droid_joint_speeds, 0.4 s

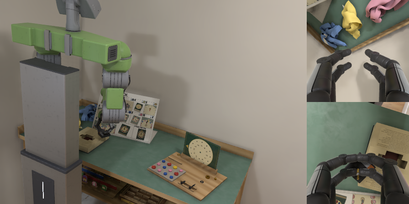R joints -38 -2 50 49 62 -145 -12, 375 58 892, -25 -9 -96, -31 95 -1, 0, tips 18 -6 129, 18 4 129, -18 9 130, -18 -9 130. L joints 47 -18 85 58 66 -142 -22, 422 499 1106, 30 7 -95, -78 59 -20, 30, tips 18 23 147, 18 -23 147, -18 -23 147, -18 23 147. Torso joints 804. Base. Camera -1028 -926 1816, 84 40 -37, 46 -88 9

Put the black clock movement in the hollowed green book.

[-0.48, 0.64, -0.58, -0.22, -0.33, 0.28, -0.70, 1.00, 0.000, 0.000, 0.000, 0.000, 0.000, 0.000, 0.000, 0.000, 0.000, 0.000, 0.000, 0.000, 0.00, -0.01, 0.01, 0.01, 0.00, 0.00, 0.01, 0.76, 0.000, 0.000, 0.000, 0.000, 0.000, 0.000, 0.000, 0.000, 0.000, 0.000, 0.000, 0.000, 0.000, 0.000, 0.000, 0.000]
